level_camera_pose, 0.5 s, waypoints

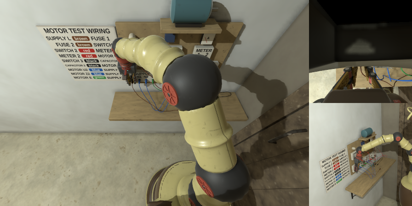R -144 560 580, 0 97 26, 100 0 0, 21. Base. Camera 742, 0 81 59, 100 0 0
R464640395500597526600500500021 B500500500

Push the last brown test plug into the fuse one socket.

R470635382500597525599503487025
